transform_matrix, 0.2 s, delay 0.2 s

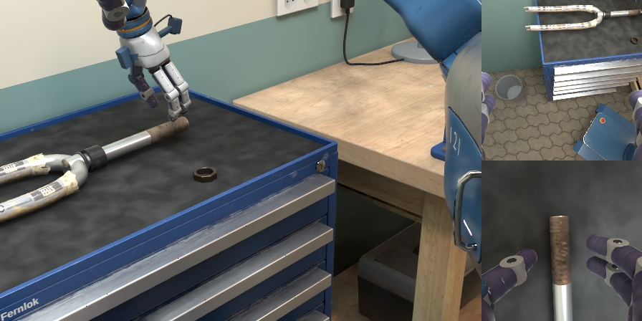R 559 -454 1032, -22 -22 -95, -71 70 1, 48, tips 0 -33 145, 12 31 147, -12 32 146. L 572 195 1334, 35 -58 -74, -83 -56 4, 126, tips 0 75 145, 12 -74 147, -12 -74 147. Camera 400 717 1474, 2 -91 -42, -100 -2 -2
right matrix: -0.665 -0.713 -0.223 0.559 -0.679 0.701 -0.218 -0.454 0.312 0.006 -0.950 1.032; gripper: 0.048; thumb: 0.000 -0.033 0.145; index: 0.012 0.031 0.147; middle: -0.012 0.032 0.146
left matrix: 0.436 -0.828 0.352 0.572 -0.597 -0.559 -0.575 0.195 0.673 0.041 -0.738 1.334; gripper: 0.126; thumb: 0.000 0.075 0.145; index: 0.012 -0.074 0.147; middle: -0.012 -0.074 0.147

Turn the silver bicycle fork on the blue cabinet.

right matrix: -0.653 -0.711 -0.261 0.554 -0.660 0.703 -0.265 -0.459 0.372 -0.001 -0.928 1.032; thumb: 0.000 -0.033 0.146
left matrix: 0.435 -0.828 0.352 0.571 -0.598 -0.559 -0.575 0.194 0.673 0.040 -0.738 1.334
